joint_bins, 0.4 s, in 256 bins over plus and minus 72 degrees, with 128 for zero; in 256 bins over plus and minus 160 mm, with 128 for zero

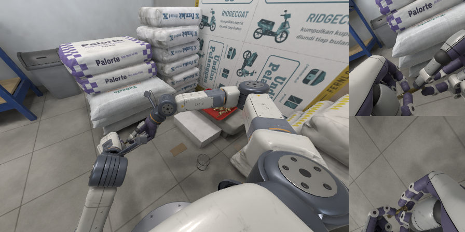R joints 81 54 -91 119 -87 45 -48, 468 -38 415, -10 96 -25, 36 -20 -91, 5, tips 13 36 124, 24 55 125, 6 57 125, -10 42 59, -21 40 54. L joints 21 3 -47 131 -23 -99 53, 471 -2 401, 37 -20 -91, -92 -18 -34, 0, tips 17 -34 107, 20 -50 108, 7 -45 63, -10 -43 56, -22 -41 51. Torso joints 117. Base. Head -32 44. Camera 120 -43 833, 61 -38 -69, -53 -85 0

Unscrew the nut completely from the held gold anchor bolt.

116 136 126 137 76 97 121 0 128 127 129 128 128 128 128 128 128 128 128 128 128 128 128 128 128 128 128 128 128 128 0 128 128 128 128 128 128 128 128 128 128 128 128 128 128 128 129 128 128 128 128 128
